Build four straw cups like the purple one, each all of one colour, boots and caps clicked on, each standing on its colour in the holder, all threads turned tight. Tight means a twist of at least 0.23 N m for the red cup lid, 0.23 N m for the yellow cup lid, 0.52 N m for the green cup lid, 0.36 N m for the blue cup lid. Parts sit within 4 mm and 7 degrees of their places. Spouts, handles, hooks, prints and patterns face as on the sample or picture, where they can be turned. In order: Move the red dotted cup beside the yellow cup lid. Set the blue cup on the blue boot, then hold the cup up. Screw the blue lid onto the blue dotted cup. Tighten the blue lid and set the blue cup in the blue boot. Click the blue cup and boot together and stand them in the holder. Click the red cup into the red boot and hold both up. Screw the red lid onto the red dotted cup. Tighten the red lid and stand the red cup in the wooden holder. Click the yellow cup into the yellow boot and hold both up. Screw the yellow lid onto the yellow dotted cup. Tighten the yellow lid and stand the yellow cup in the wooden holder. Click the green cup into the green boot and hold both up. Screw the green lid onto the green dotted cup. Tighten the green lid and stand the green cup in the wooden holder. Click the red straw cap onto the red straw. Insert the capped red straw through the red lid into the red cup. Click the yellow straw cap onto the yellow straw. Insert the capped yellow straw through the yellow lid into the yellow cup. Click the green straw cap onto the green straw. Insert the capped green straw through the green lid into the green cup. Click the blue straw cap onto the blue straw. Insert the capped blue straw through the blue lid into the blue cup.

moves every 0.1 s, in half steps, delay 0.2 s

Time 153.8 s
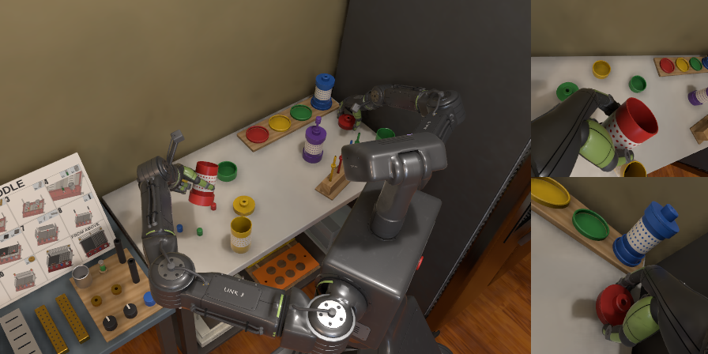C548 R599821606500600500442500582062t516513624i523591628m506590625r490541560l479540554e644736528 L479774487577562515552452429051t511488624i523424625m506421625r490457556l478458551e472733387

R484452481501490504500
R470428467500480506500 Lt511439472
R457412455499472510500t499526495i500496501r500501499l500501499e536500475
R446404448499466512500e529508477 Le501492502
R441404442498464514500
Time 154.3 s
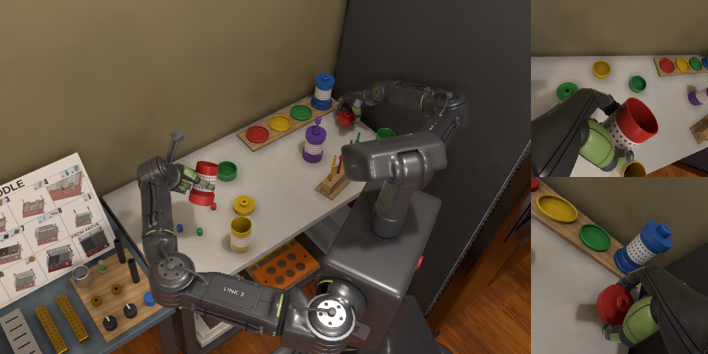C548 R594810601497600500434498575062t517513624i523591628m506590625r490542557l479540552e651734524 L479774487577562514552452429051t512488624i523424625m506422625r490457556l478458551e472733387

R441402442498464514500
R441404442498462514500
R441404442498462514500
R439408442498462514500
R434414438498460514500 Lt510439472m499531488
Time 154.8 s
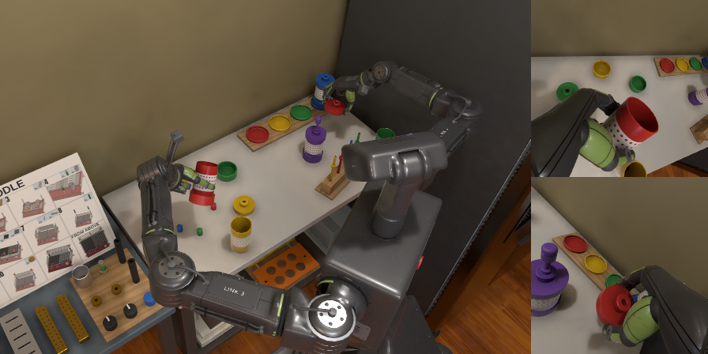C548 R578785587485599496414489550062t516513624i523591628m506590625r490542556l478541551e654736520 L478774487577562514552452429051t513488624i523423625m506422625r490457556l478458551e472732387

R429428433500456516500
R423446427499452518500
R418462423499448520500
R414474420499446520500
R413480418499446520500
